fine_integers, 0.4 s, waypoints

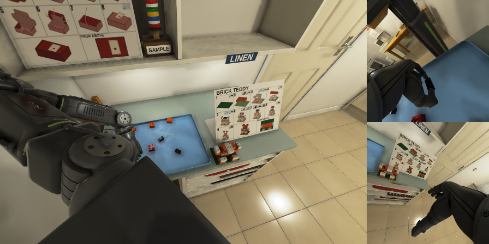R 351 -240 366, 0 0 -100, 92 39 0, 81, tips 13 -10 103, 18 89 104, 3 90 105, -11 90 102, -24 88 86. L 139 401 53, 0 0 -100, 33 94 0, 16, tips 14 -19 91, 14 -58 92, 6 -37 55, -8 -35 49, -18 -35 44. Base. Head 43 49. Camera 108 54 613, 48 45 -75, 68 -73 0
35065,-23980,36609,17342,26155,16,8060,1257,-1040,10328,1774,8902,10426,332,8964,10527,-1053,8993,10217,-2367,8786,8575,13927,40148,5254,5281,30935,-45,1619,1407,-1866,9102,1443,-5797,9203,562,-3692,5481,-800,-3480,4857,-1810,-3452,4370,0,0,0,7491,8489

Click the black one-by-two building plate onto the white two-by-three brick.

35085,-24018,36594,17342,26156,17,8060,1252,-1034,10329,1776,8898,10428,330,8961,10529,-1056,8989,10218,-2368,8783,8577,24675,29586,10411,-1656,31368,33,169,1390,-2197,8962,1514,-5283,9032,561,-3693,5472,-804,-3489,4852,-1763,-3375,4418,3,-18,-1,7472,8495
